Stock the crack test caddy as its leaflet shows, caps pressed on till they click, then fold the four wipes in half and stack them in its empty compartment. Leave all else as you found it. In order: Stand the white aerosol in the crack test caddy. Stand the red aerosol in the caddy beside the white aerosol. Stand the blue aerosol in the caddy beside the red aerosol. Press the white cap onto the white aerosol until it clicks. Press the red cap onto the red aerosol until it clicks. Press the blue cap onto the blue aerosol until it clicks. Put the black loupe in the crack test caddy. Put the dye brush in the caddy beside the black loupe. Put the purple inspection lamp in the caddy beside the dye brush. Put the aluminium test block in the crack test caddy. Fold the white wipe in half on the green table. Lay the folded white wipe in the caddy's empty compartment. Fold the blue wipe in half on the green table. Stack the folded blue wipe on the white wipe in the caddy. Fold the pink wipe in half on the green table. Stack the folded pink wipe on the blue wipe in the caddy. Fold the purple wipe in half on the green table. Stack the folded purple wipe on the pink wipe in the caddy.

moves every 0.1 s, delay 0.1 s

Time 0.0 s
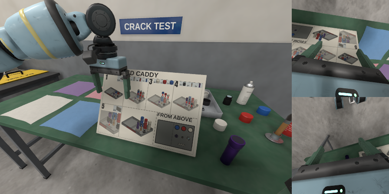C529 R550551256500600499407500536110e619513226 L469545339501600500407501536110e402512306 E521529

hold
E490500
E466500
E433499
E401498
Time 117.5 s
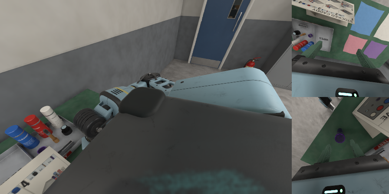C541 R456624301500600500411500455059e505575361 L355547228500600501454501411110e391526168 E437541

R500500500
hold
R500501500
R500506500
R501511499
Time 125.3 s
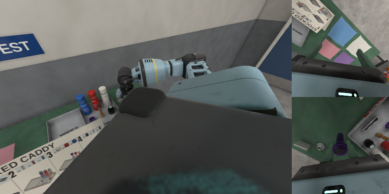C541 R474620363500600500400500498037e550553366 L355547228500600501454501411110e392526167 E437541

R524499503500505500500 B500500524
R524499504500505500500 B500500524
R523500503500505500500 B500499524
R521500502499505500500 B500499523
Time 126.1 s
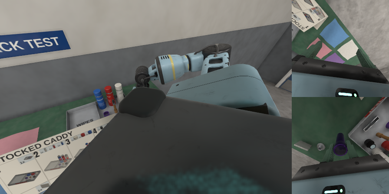C541 R495620365500600500401500513037e568542359 L355547228500600501454501411110e391526168 E437541

R519500501500504500500 B500500520
R518500500500504500500 B500500519
R518500499500504499500 B500500518
R517499499500504500500 B500500518
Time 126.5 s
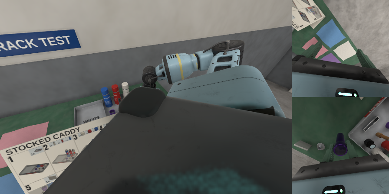C541 R503620365500600500402500520037e575538355 L355547228500600501454501411110e391526168 E437541

R516499499500503500500 B500499517
R516500499500503500500 B500499516
R514500500500503500500 B500500515
R513500499500503500500 B500500514
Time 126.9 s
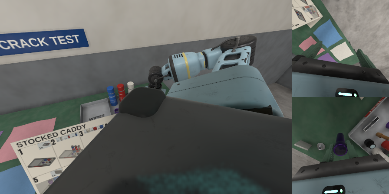C541 R510620365500600500403500524037e579534352 L355547228500600501454501411110e392526168 E437541

R512499498500503500500 B500500512
R511499499 B500500511
R510500499500502500500 B500500510
R509500499500502500500 B500500510
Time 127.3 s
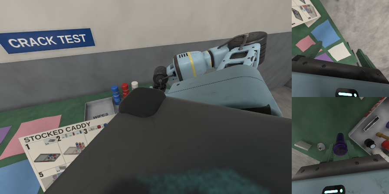C541 R516620365500600500404500528037e583531348 L355547228500600501454501411110e391526168 E437541

R508500499500502500500 B500500509
R507499499 B500500507
R506499499500501500500 B500500505
R504500499 B500500504
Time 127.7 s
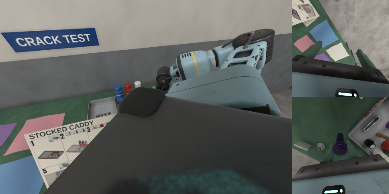C541 R519620364500600500405500531037e585529345 L355547228500600501454501411110e391526168 E437541

R503500500500501500500 B500500504
R502500500
hold
hold
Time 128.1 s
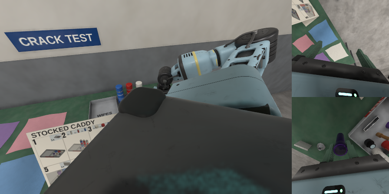C541 R521620364500600500405500532037e586528344 L355547228500600501454501411110e391526168 E437541

R494500504500498500500
R486499509500496500500
R476499515500492500500
R468500521500489500500
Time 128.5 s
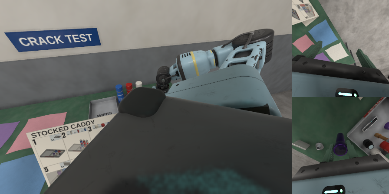C541 R518620366500600500404500529037e584530347 L355547228500600501454501411110e391526168 E437541

R461500526500487500500
R457499528500486500500
R453499524501486500500
R451500519501485500500
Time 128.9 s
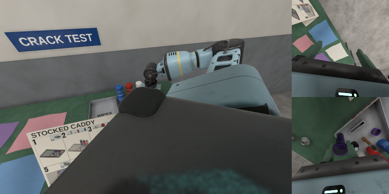C541 R502620376500600499401500511037e572539357 L355547228500600501454501411110e391526168 E437541

R449501512501485500500
R448502506500486500500
R447502505500486500500
R449502507500486500500e453520509
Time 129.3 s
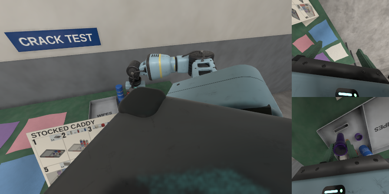C541 R480621382500600500401500489037e554552365 L355547228500600501454501411110e391526168 E437541

R457503515501489500500
R466504522501493501500
R478510520
R487514514500498500500
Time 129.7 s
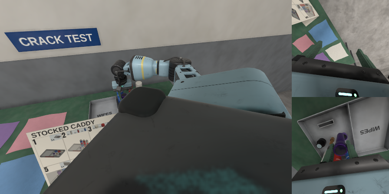C541 R461622388500600500404500473037e535560368 L355547228500600501454501411110e391526168 E437541

R495516507
R499514502
R501508500
hold
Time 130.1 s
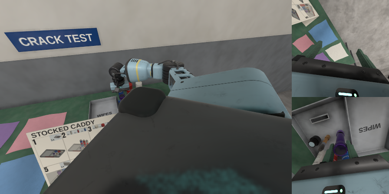C541 R457629392501600500404500471037e529563368 L355547228500600501454501411110e391526168 E437541

hold
R500500500
hold
R500504500
R500507501
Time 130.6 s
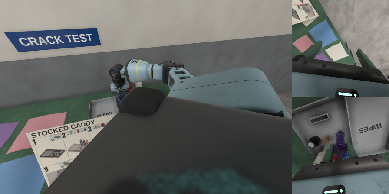C541 R457630392500600500404500471037e529563368 L355547228500600501454501411110e391526168 E437541

R500509501
R500509500
R500509500
R500509500
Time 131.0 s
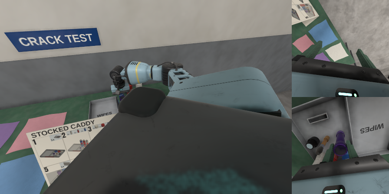C541 R457633392500600500404500471037e529565367 L355547228500600501454501411110e391526168 E437541

R500509500
R500509500
R500509500
R500508500
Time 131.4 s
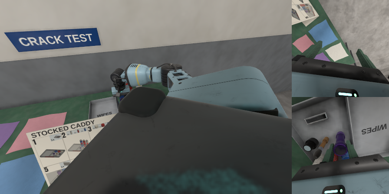C541 R457637392500600500404500471037e528566367 L355547228500600501454501411110e391526168 E437541

R500505500
hold
hold
hold
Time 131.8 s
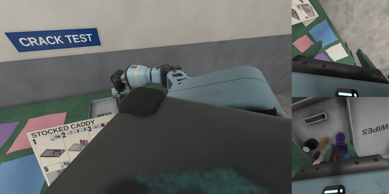C541 R457639393500600500404500471037e527567367 L355547228500600501454501411110e391526169 E437541

hold
hold
R500502500500500500515
R500501500
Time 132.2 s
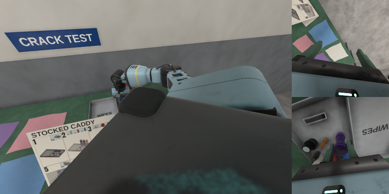C541 R457639392500600500404500471037e528567367 L355547228500600501454501411110e391526169 E437541

hold
hold
hold
hold
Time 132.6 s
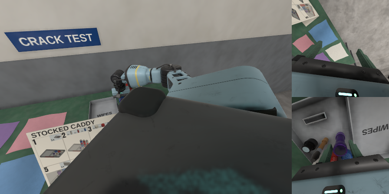C541 R457639392500600500404500471052e528567367 L355547228500600501454501411110e391526168 E437541

hold
hold
R500492500
R500483500
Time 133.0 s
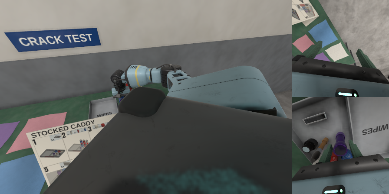C541 R457639392500600500404500471052e528567367 L355547228500600501454501411110e391526168 E437541

R500470500
R502461499
R512460498
R524466495
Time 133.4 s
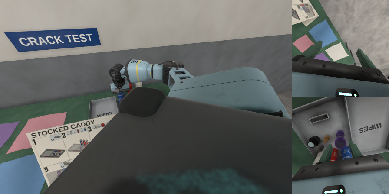C541 R458627392500600500404500471052e530562368 L355547228500600501454501411110e391526168 E437541

R538480493
R549493490
R553500489
R553500489
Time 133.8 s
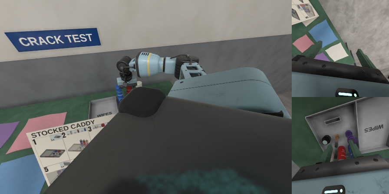C541 R473618389500600500404500471052e546555367 L355547228500600501454501411110e391526168 E437541

R553500489
R554500489500500500500
R553501489e541472477
R553501488e538474474
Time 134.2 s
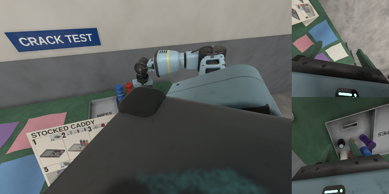C541 R496618384500600501404500471052e567543360 L355547228500600501454501411110e391526168 E437541

R552502486e535474472
R552501484500499500497e532473470
R551503481500497500500e529475468
R550504480499496500500e526477467
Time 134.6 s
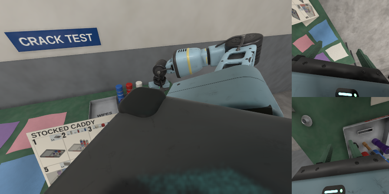C541 R519618378500600501404500471049e583531348 L355547228500600501454501411110e391525168 E437541

R549505478499496499500e523479466
R549505477500496499496e521480464
R549505476500495500500e519481463
R549505476500496500500e517483462
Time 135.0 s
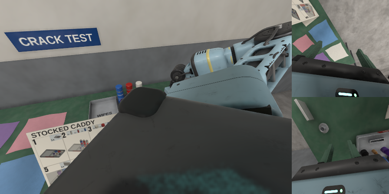C541 R538620370500600500406500466045e593522333 L355547228500600501454501411110e391526168 E437541

R549505476500496500500e515486462
R548506476500496499495e512488463
R547506477500496499500e506484470
R544508478499496500500e495477484
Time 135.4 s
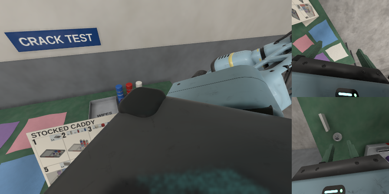C541 R562622358500600500409500459040e600515316 L355547228500600501454501411110e391526168 E437541

R535513484499497500500e489480502
R525519490500498499500e487489517
R514520495e488496523
R508517498e489499523
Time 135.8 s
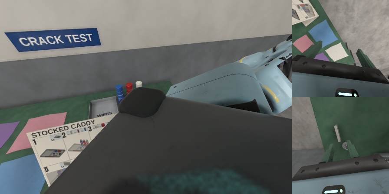C541 R577628351500600500411500455040e597508315 L355547228500600501454501411110e391526168 E437541

R503510499e493500515
Re497500505
hold
hold
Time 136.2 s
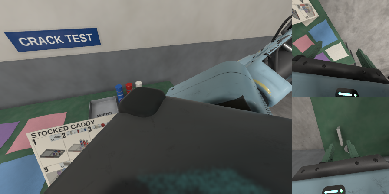C541 R579633350500600500411500455040e594508321 L355547228500600501454501411110e391526168 E437541

R500507500500500500497
R501515500500500500494
R501523501
R501527501
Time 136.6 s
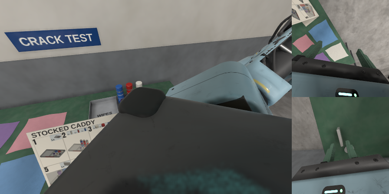C541 R580636350500600500411500455034e594510324 L355547228500600501454501411110e391526168 E437541

R500528500e497521521
R500526500500500500496e494519521
R500521500e497517515
R500516500e500514508
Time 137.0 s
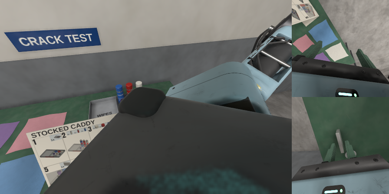C541 R580647350500600500411500455030e592518333 L355547228500600501454501411110e391526168 E437541

R500509500
hold
hold
hold
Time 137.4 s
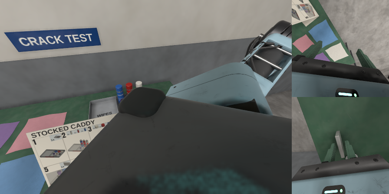C541 R580652350500600500411500455030e592522335 L355547228500600501454501411110e391526168 E437541

R500500500500501500470
hold
R500500500500500500500
hold
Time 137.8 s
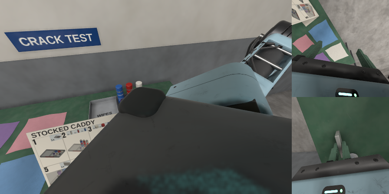C541 R580652350500600500410500456011e592522335 L355547228500600501454501411110e391526168 E437541

hold
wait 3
R499492500
R499483500
R496471501e494473492
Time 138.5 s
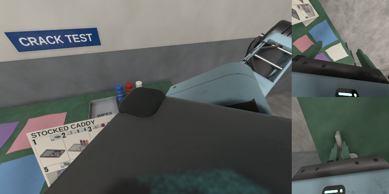C541 R580651350500600500411500455011e592521334 L355547228500600501454501411110e391526168 E437541

R492464503500501500500e494469487
R486470505500507500500e496477489
R479482507500514501500
R473492509500517501500
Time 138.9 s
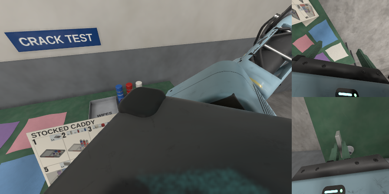C541 R576638352500600500409500459011e590510330 L355547228500600501454501411110e391526168 E437541

R469498510500518500500
R468499510500519500500
R468499510500519501500e501512507
R468499510500518501500e501514508
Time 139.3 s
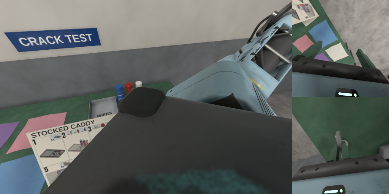C541 R563636356500600500401500485011e588512333 L355547228500600501454501411110e391526168 E437541

R468499510500518500500
R468499510500519500500
R468499511500519501500
R468498511500519501500
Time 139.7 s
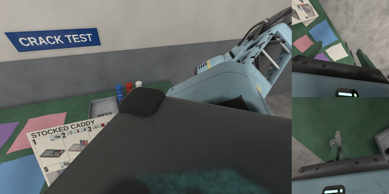C541 R550635360500600500401500513011e588517338 L355547228500600501454501411110e391526168 E437541

R469498510500519500500
R469499510501518500500e493518514
R468499510501518500500e492519514
R467498510500519501500e490518515
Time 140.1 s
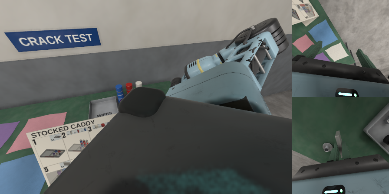C541 R536635364500600500408500540011e585524344 L355547228500600501454501411110e391526168 E437541

R468498510500519501500e487517516
R469498511500518500500e486518516
R469499510500518500500e484519516
R468499510500519501500e483518515
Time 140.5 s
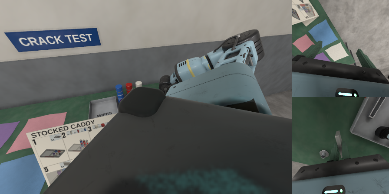C541 R524634368500600500421500561011e580532351 L355547228500600501454501411110e391526168 E437541

R468499510500519501500e484518514
R469499509500518500500
R467499509500518500500
R462502508500516500500
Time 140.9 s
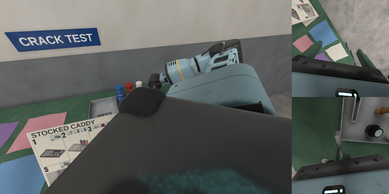C541 R508634373500600500444500583011e573540357 L355547228500600501454501411110e391526168 E437541

R456503508500514500500
R455504506500511500500
R459506504500509501500
R471511502501506501500
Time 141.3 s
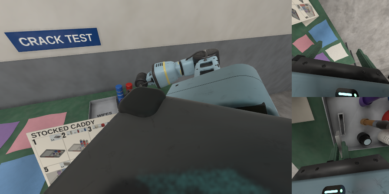C541 R490635376500600500462501593011e560550363 L355547228500600501454501411110e391526168 E437541

R483515501501503500500
R493516501
R498514501
R500509500
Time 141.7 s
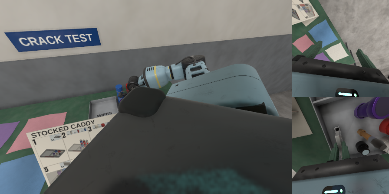C541 R481641377500600500468500595011e552556366 L355547228500600501454501411110e391526168 E437541

hold
hold
hold
R499502498500501500500
R499504496
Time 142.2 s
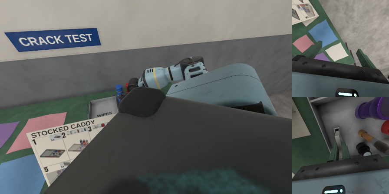C541 R481644377500600500468500595011e551557366 L355547228500600501454501411110e391526168 E437541

R499505497
R499505499
R500505500
R500505500
